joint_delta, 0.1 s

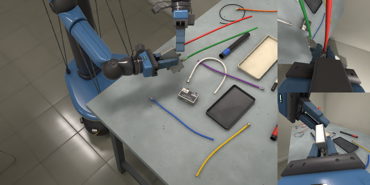R joints 14 2 78 90 -67 74, 561 -127 174, 60 80 -7, 80 -59 12, 24. L joints -26 14 95 22 -66 53, 573 -107 219, 46 -60 -66, 27 -61 74, 21. Torso joints 775. Base. Camera 876 -720 932, -35 44 -83, 79 61 -1

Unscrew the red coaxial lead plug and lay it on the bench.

R500500499502500499477 L534451478682654264500 B500500500
